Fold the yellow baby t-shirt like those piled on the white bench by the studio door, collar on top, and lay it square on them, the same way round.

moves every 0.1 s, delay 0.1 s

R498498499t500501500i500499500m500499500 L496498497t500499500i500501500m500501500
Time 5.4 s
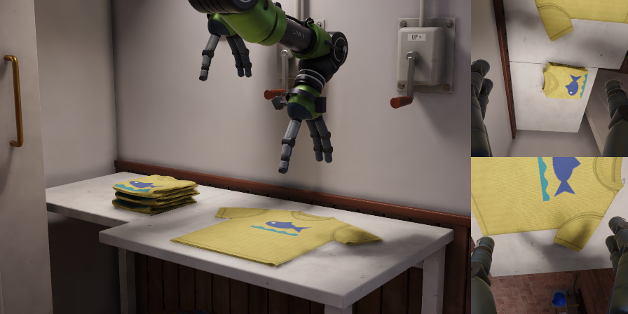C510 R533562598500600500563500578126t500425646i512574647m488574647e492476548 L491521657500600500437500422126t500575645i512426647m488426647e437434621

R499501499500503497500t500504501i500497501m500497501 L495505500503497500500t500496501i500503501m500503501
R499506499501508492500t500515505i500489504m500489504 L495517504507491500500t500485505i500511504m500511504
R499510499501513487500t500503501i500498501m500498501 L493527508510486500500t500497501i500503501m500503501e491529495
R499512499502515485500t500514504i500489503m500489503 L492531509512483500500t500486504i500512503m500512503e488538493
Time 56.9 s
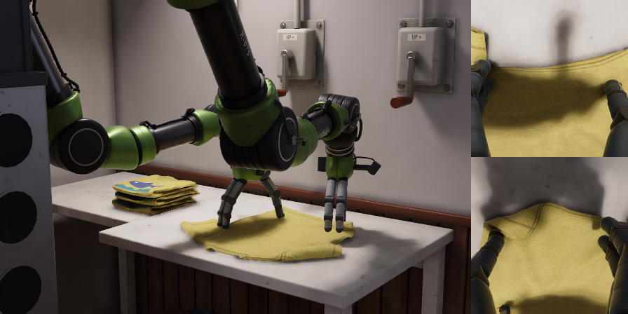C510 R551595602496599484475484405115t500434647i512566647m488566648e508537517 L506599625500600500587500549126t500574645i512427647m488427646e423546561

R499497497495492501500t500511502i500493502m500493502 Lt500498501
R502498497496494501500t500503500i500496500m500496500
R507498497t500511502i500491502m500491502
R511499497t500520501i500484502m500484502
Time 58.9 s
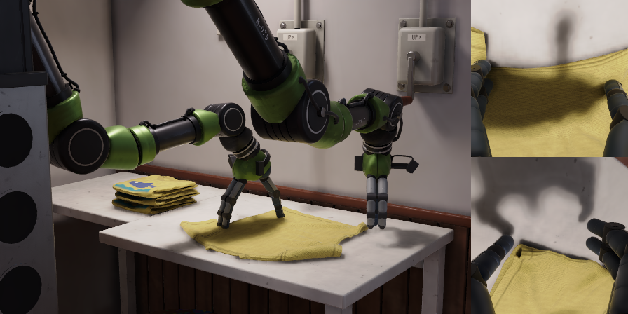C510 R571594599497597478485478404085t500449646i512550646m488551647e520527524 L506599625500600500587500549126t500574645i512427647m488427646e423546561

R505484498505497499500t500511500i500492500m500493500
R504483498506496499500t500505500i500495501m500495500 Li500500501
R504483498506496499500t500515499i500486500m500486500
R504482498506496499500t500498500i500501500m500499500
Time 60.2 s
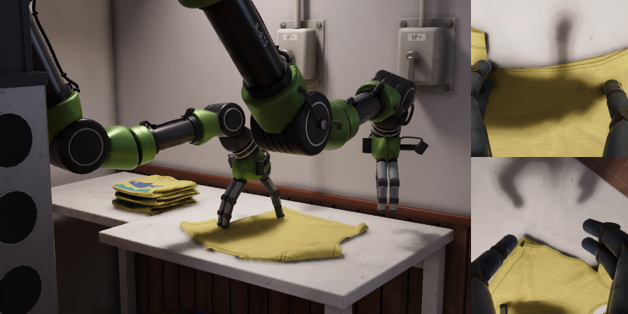C510 R574584598499599489493489401075t500454646i512545647m488545647e520531518 L506599625500600500587500549126t500574646i512428646m488427647e423546561

R489495487503498500500t500501500i500499500m500499500 L499490499500502500500t500469506i500524506m500524506
R485492482504497499500t500511499i500492500m500492500 L499485499t500455504i500535505m500535505
R484491480505497499500t500501500i500499500m500499500 L498483499500502500500t500462499i500529502m500529502
R484491480505497500500t500507500i500495500m500495500 L499481500500502500500t500474496i500521499m500521499
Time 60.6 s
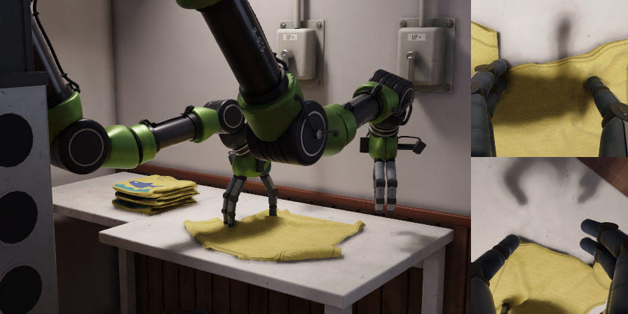C510 R572583595500600492495492400068t500457646i512543647m488542647e517535514 L506597625500600500588500548082t500547652i512448652m488447652e423547561

R484491481505497500500t500498500i500501500m500501500 L501482499500503500500t500476488i500532488m500532488
R484492481504497500500t500498500 L507483498500505500500t500463479i500547482m500547482
R484492482504497500500t500498500i500500499m500501500 L514485495500507500500t500501499i500508497m500508497
R485494484502497500500t500499500i500499500m500499500 L518487494500508500500t500521505i500483503m500484503
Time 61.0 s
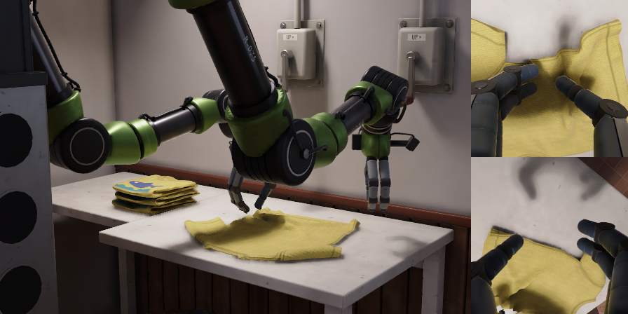C510 R566580589500600498498498400063t500460645i512540647m488540647e512541506 L507591625500600500589500545004t500509641i512488643m488487644e424546562

R487495487501497500500t500501500i500499500m500499500 L520488492500509500500t500519507i500484505m500484505
R488496489500497500500t500505500i500497500m500496500 L520487493500509500500t500516502i500484502m500485502
R488497489500497501500t500501500i500499500m500499500 L521487493500509500500t500504500i500496500m500496500
R487497489500497501500t500506500i500495500m500495500 L521487493500509500500t500511500i500489500m500489500
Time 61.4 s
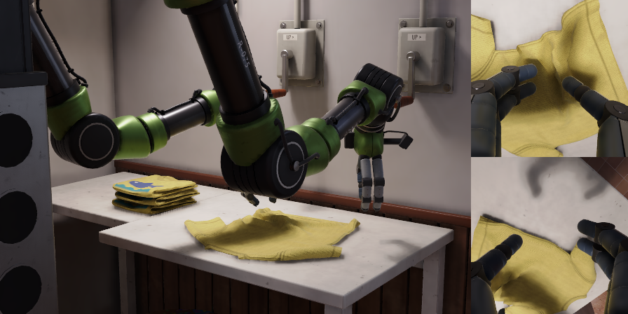C510 R562579584501600500502500400062t500460646i512539646m488539647e508544502 L513587623500600500593500536030t500524645i512477646m488477647e428544564

R488497490500497500500t500501500i500499500m500499500 L521488492500509500500t500504500i500496500m500496500
R488497489500496500500t500499500 L520487492500509500500t500511500i500489500m500489500
R488497490500496500500t500499500i500500501m500499500 L520487492500509500500t500504500i500496500m500496500
R488496490500497500500t500499500i500499500m500499500 L520487493500509500500t500511500i500488500m500489500
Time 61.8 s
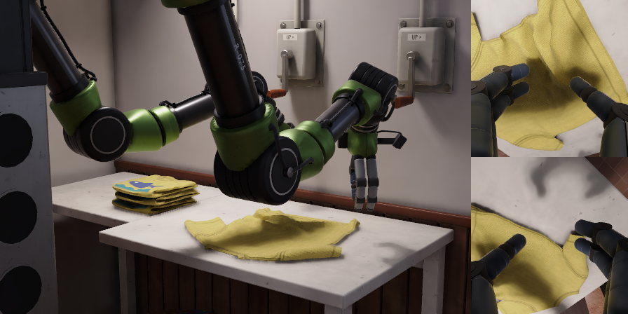C510 R558578581500600500506500400057t500463646i512537646m488537647e506546499 L520583620500600500597500526048t500533645i512468646m488468647e434541566

R487497490500497500500t500501500i500499500 L520487493499509500500t500504500i500496500m500496500
R487496490500497500500 L521487493499509500500t500507500i500493500m500493500
R487497490500497500500i500499500m500499500 L521488493500509499500t500501500i500499500m500499500
R487497489500497500500t500506499i500495499m500495499 L520491492500509499500m500499500
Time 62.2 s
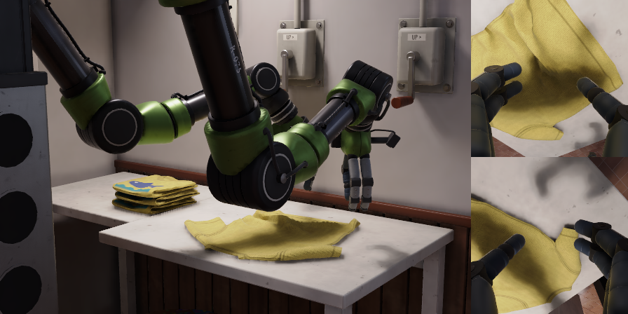C510 R554577577500600501509501400056t500463646i512536647m488536647e503547496 L527579618499600500599501516064t500541645i512460647m488461647e439538568

R488497489500497500500t500501500i500499500m500499500 L519495492500508500500
R488497489500496500500t500509498i500494499m500493499 L518497492500508500500t500489499i500508499m500508499
R488497490t500501500i500499500m500499500 L518499492500508500500t500496500i500504500m500504500
R488497490500497500500t500499500 L518499492500508499500t500499500i500501500m500501500
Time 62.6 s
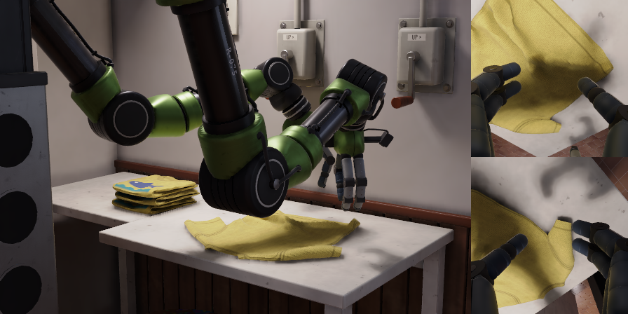C510 R551576574500600501513501401050t500467645i512533646m488533646e501549493 L534577616499600500600501506062t500540645i512461646m488461647e444534570

R487496490500497500500t500497501 L518499492500508499500t500490498i500509499m500509499
R487497490500496500500 L518498492500508499500t500497500i500504500m500504500
R487496490t500501500m500500501 L518499491500508500500t500491499i500507499m500507499
R487497490499497500500t500506499i500496500m500496500 L518498491500509500500t500480495i500516497m500516497
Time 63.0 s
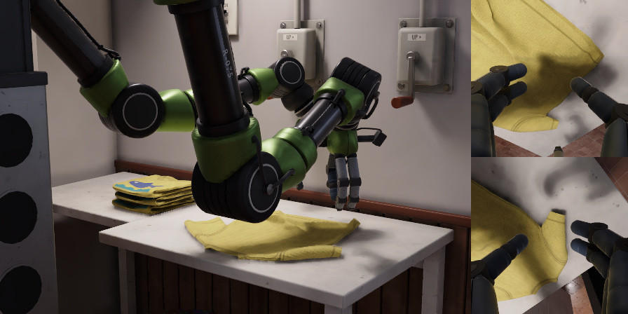C510 R547575571501600501517501401049t500466645i512532646m488532646e498550490 L541577613500600500600500496046t500531644i512468646m488468646e449531570

R488497490499497500500t500501500i500500501m500499500 L518499491500509500500t500497501i500504501m500504501
R488497490500496500500t500509498i500493499m500493498 L518498492500509500500t500498501i500502501m500502501
R488497489t500500501i500500501m500499500 L518498492500508499500t500494499i500506499m500506499
R487497489500497500500t500499501i500499500 L518498492500508499500t500499500i500502500m500502500
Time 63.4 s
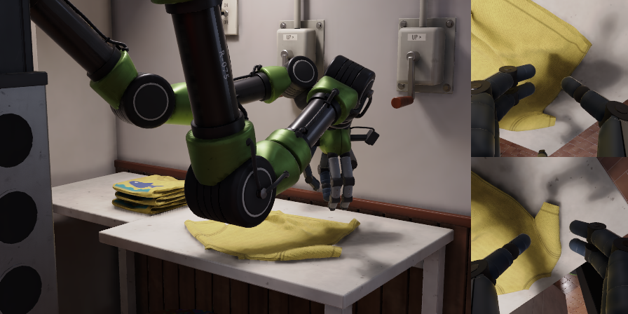C510 R543574567500600500521500402043t500470645i512530647m488529646e496551487 L547577611499600500599501486032t500524644i512475646m488475646e454527571

R487496490500497500500t500499501i500500501m500501501 L518498492500508499500t500492498i500507499m500507499
R487497490500496500500t500499500 L518499491500508500500t500500501i500500501m500501501
R488497490t500501500i500499500 L518498492500508500500t500491497i500507498m500508498
R488497490500497501500m500499500 L518499492500508500500t500503502i500501501m500500501
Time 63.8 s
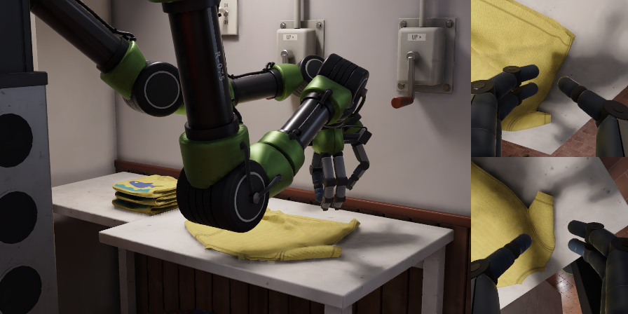C510 R539573564501600501524500403041t500471645i512529647m488529647e493551484 L554576608500600500597500477020t500517643i512480645m488481646e460521572

R488497490500497500500 L517498492500508499500t500494499i500506499m500506499
L511498494t500485494i500514496m500514496
R495498496 Lt500498500i500502500m500502500
L500499499500501500500t500509503i500494502m500494502
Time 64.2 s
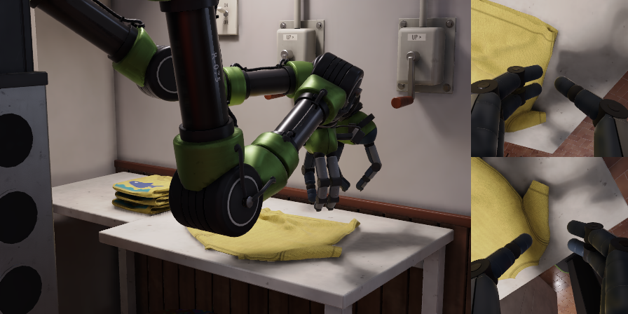C510 R536573561500600501528501404040t500471645i512528647m488528647e491552481 L560576606500600500595500468007t500511642i512487644m488487645e465515573

hold
Li500494502
Lt500503501
hold
